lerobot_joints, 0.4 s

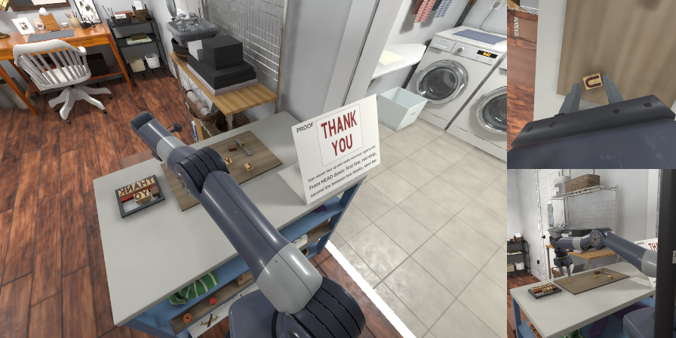R joints -31 77 16 -14 82 74, 690 319 64, 20 -16 -97, -66 -75 -1, 44. Torso joints 502. Base. Head -12 47. Camera 20 138 687, 67 -14 -73, -21 -98 0
{"j1.pos": -31.2, "j2.pos": 77.1, "j3.pos": 15.8, "j4.pos": -14.3, "j5.pos": 82.1, "j6.pos": 73.9, "grip.pos": 40, "t1.pos": 502.2, "forward.pos": 0.0, "left.pos": 0.0, "turn_left.pos": 0.0, "pan.pos": -11.9, "tilt.pos": 47.0}

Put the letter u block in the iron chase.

{"j1.pos": -31.3, "j2.pos": 78.5, "j3.pos": 17.3, "j4.pos": -14.4, "j5.pos": 79.2, "j6.pos": 74.6, "grip.pos": 40, "t1.pos": 502.3, "forward.pos": 0.1, "left.pos": 0.0, "turn_left.pos": 0.0, "pan.pos": -11.8, "tilt.pos": 47.0}
